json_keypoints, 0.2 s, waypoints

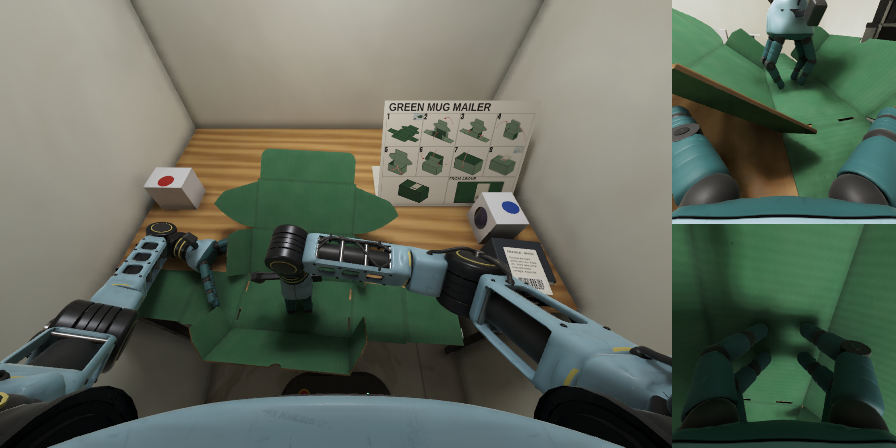R 333 83 798, 0 0 -100, 100 6 0, 33, tips 19 -25 131, 19 24 131, -19 23 131, -19 -23 131. L 396 243 812, -31 -94 -16, -95 31 0, 112, tips 19 95 113, 19 -95 113, -19 -94 113, -19 95 112. Base. Head 0 54. Camera 122 0 1386, 58 0 -81, 0 -100 0
{"right": {"points": [332.6, 82.4, 917.7, 306.6, 81.4, 797.6, 359.3, 84.3, 797.8], "thumb": [18.6, -24.6, 131.2], "index": [18.6, 24.3, 131.3], "middle": [-18.6, 23.4, 131.1], "ring": [-18.6, -23.0, 130.9]}, "left": {"points": [432.4, 355.5, 831.5, 333.0, 263.5, 811.8, 458.1, 222.4, 812.1], "thumb": [18.9, 94.7, 112.8], "index": [18.6, -94.7, 112.8], "middle": [-18.6, -94.1, 113.0], "ring": [-18.6, 94.9, 112.4]}, "base": [0.0, 0.0, 0.000], "head": [-0.001, 0.948]}

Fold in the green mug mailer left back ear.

{"right": {"points": [333.1, 80.9, 903.8, 314.3, 81.5, 783.8, 351.9, 83.2, 783.8], "thumb": [18.6, -18.6, 131.2], "index": [18.6, 26.4, 132.2], "middle": [-18.6, 20.5, 131.8], "ring": [-18.6, -25.8, 131.6]}, "left": {"points": [411.2, 352.4, 837.1, 309.6, 262.8, 817.9, 433.7, 218.7, 818.5], "thumb": [18.9, 94.3, 113.1], "index": [18.6, -94.3, 113.2], "middle": [-18.6, -94.9, 112.1], "ring": [-18.6, 95.0, 112.3]}, "base": [0.5, 0.1, 0.000], "head": [0.002, 0.947]}
